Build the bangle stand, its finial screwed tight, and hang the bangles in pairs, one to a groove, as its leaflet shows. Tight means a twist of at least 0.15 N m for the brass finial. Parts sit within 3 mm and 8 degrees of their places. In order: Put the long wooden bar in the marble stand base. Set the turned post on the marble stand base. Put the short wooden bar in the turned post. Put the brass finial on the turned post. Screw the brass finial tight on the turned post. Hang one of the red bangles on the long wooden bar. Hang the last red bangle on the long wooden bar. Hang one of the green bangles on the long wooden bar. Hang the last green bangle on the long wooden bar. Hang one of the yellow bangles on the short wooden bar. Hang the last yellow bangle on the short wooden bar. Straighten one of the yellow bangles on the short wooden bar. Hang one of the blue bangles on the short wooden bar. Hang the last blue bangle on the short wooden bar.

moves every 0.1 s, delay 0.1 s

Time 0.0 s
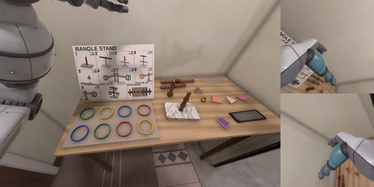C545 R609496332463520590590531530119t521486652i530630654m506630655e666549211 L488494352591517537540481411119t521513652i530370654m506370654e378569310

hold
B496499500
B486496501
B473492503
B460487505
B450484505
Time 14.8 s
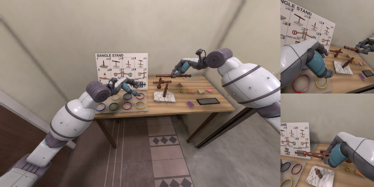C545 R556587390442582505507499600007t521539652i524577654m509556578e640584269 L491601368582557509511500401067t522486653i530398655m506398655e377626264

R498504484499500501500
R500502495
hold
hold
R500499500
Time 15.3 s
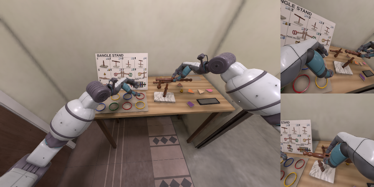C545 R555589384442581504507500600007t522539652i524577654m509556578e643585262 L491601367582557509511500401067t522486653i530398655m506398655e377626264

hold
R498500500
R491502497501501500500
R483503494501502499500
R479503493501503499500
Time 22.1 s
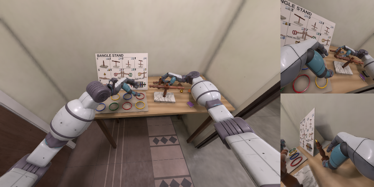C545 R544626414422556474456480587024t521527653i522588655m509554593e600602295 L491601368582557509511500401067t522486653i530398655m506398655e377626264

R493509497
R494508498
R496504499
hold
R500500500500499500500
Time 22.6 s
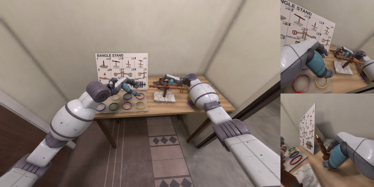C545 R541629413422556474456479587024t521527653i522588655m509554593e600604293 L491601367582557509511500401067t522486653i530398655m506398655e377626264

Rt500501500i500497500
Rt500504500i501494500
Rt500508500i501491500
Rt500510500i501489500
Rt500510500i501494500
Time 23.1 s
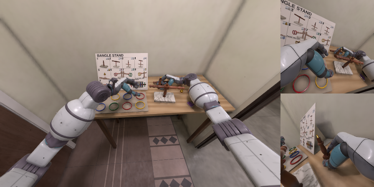C545 R541629413422556473455479587017t522531653i523583655m509554593e599604294 L491601367582557509511500401067t522486653i530398655m506398655e377626264

Rt500509500i501494500
Rt500502499i501494498
Rt501510497i503483495m500500497
Rt502519493i504475491m500499496
Rt503524492i504476491
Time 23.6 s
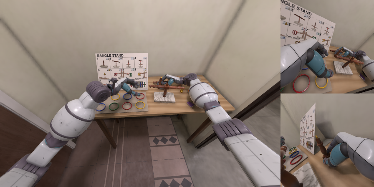C545 R541629413422556473455479587009t521536653i524576655m509554592e599604294 L491601367582557509511500401067t522486653i530398655m506398655e378626264

Rt503526492i504475491m500500496
Rm500500496
Rt503525492m500500496
Rm500500496
hold
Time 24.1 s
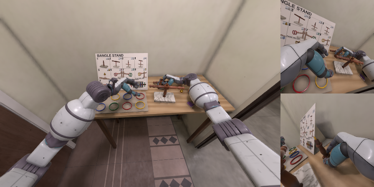C545 R541629413422556473455479587007t521537653i526575655m509554586e599604294 L491601368582557509511500401067t522486653i530398655m506398655e377626264

Rm500500496
hold
Rt504526491m500501497
hold
hold
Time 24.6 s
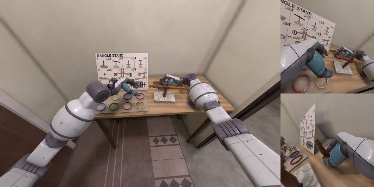C545 R541629413422556473455480587007t521537653i526575655m509554580e599604294 L491601368582557509511500401067t522486653i530398655m506398655e377626264

R500489498500501500500t505525492m500501499
R502477496500503500500
R506468490499506500500
R509467483498510500500
R511467477497514500500e543504461
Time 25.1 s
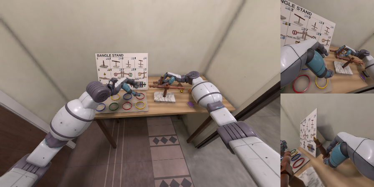C545 R542621411421556476459480589008t521537653i526575655m509556579e605604289 L491601367582557509511500401067t522486653i530398655m506398655e378626264

R512467474496516500500
R513468472496516500500
R512468472496516501500
R512468473496516501500
R511468473496515500500t507525491
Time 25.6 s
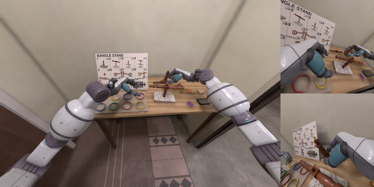C545 R548603398418557496487487598008t521537653i526575655m509556579e629603267 L491601367582557509511500401067t522486653i530398655m506398655e377626264

R510472476497513500500
R508477481498511501500
R504487489498506501500
hold
hold
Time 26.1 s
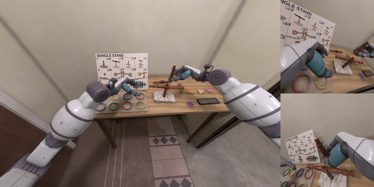C545 R553590387418557512509492599008t522537653i526575655m509556579e643594254 L491601368582557509511500401067t522486653i530398655m506398655e377626264

hold
R500500500500500500500
hold
hold
R493502492501500499500
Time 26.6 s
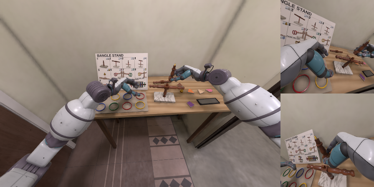C545 R553590387418556512509492599008t523537653i526575655m509556579e643594254 L491601368582557509511500401067t522486653i530398655m506398655e377626264

R486504485501501498500
R485505484501501498500
R488505488502500499500e503500494
R493506494
R498506498
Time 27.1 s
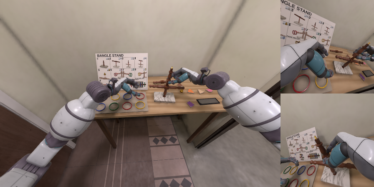C545 R547592381420558514510490599008t523537653i526575655m509556579e644595251 L491601368582557509511500401067t522486653i530398655m506398655e378626264

R500505500
R500505500
hold
hold
hold
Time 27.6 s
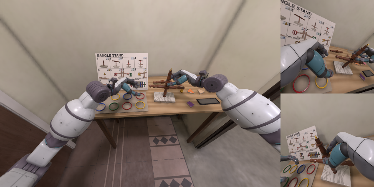C545 R546595381420558514509490599008t523537653i526575655m509556579e644595250 L491601367582557509511500401067t522486653i530398655m506398655e377626264

R500504501t506525492
R500508501
R500509500
R500508500t503519494i502481493
Rt501507498i500493498
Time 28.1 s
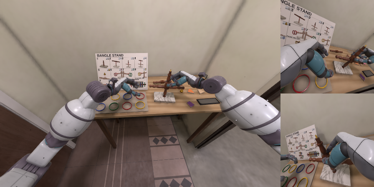C545 R546597381420558514509490599008t525537653i526575655m509556579e643596250 L491601367582557509511500401067t522486653i530398655m506398655e377626264

Rt499500500i500501500
Rt499499500
Ri500501500
Rt500499500
Rt500498500i500503500
Rt499494500i499509500m500499504
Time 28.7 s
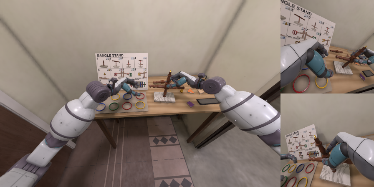C545 R546598381420558513509490599012t525534653i525577655m509556579e643596249 L491601367582557509511500401067t522486653i530398655m506398655e377626264

Rt498490500i498512499m500499508
Rt497493500i497509499m500498509
Rt498497500i498504499m500500509
Rt499501500m500500506
Rm500501504
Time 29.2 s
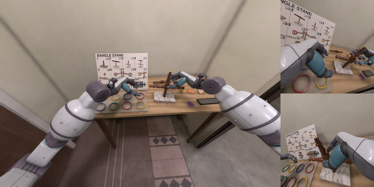C545 R546598381420558514509490599025t522526653i523589654m509554588e643596249 L491601367582557509511500401067t522486653i530398655m506398655e377626264

hold
Rt499501500
Rm500500501
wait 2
R508490499
R517481501500500499500
R522478512499499497500
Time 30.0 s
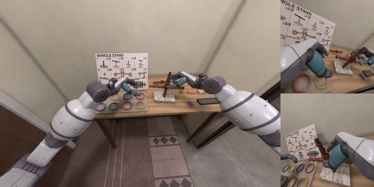C545 R548597381420558514509490599024t521528653i523589654m509554593e644596249 L491601367582557509511500401067t522486653i530398655m506398655e378626264

R520485526498497496500
R514498539498496495500
R507512546497495494500
R503519548497495494500
R502522547498496494500
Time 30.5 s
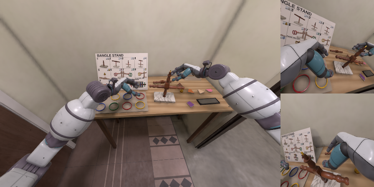C545 R557593396424564507503493600024t521528653i523589654m509554593e639592263 L491601367581557509511500401067t522486653i530398655m506398655e378626264

R503525545498496493500
R502526545498496493500e470493541
R501526545498497493500
R501526542498497493500
R501522535499497493500
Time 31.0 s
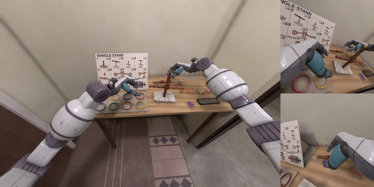C545 R558606420431572496493498600024t521528653i523589654m509554593e622590286 L491601367581557509511500401067t522486653i530398655m506398655e377626264

R501516526500498495500
R501508514500500497500
hold
hold
hold
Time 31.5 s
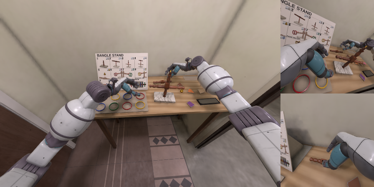C545 R559613432436576492489500599024t521528653i523589654m509554593e611586298 L491601367582557509511500401067t522486653i530398655m506398655e378626264

R500501500
hold
hold
hold
R496510499
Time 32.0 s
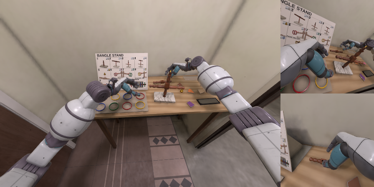C545 R559613432436577493489500599024t521528653i523589654m509554593e612587297 L491601367582557509511500401067t522486653i530398655m506398655e378626264

R491519499
R488524500
R489521500
R491517499
R494511499
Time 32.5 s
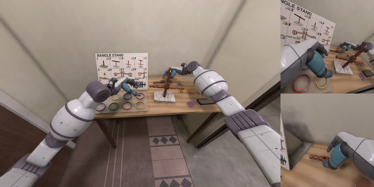C545 R554623431436577493489500599024t521528653i523589654m509554593e609591297 L491601367582557509511500401067t522486653i530398655m506398655e378626264

R495509499
R495510499e499502499
R494510500
R495509500
R497506499
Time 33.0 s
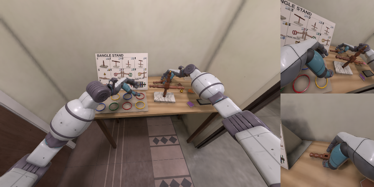C545 R551629431436577493489500599024t521528653i523589654m509554593e607593297 L491601367582557509511500401067t522486653i530398655m506398655e377626264

hold
R500499500
Rt500501500
Rt500505500i500497500
Rt500508500i500493500
Rt500510500i501490500
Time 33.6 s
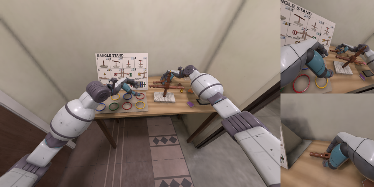C545 R551630431436577493489500599020t521530653i523588654m509554593e607594296 L491601367582557509511500401067t522486653i530398655m506398655e378626264

Rt500511500i501490500
Rt500509500i501490500
Rt501504499i501496499m500500499
Rt501512495i502487495m500500496
Rt503522491i504478491
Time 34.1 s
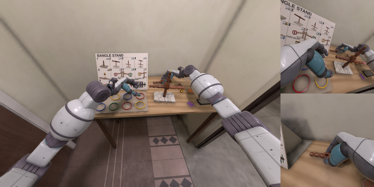C545 R551629431436577493489500599008t521538654i523579655m509554592e607594296 L491601367582557509511500401067t522486653i530398655m506398655e377626264

Rt503523492m500500496
Ri504478493m500500496
Rt503523493m500500496
Rm500500496
Rm500500496
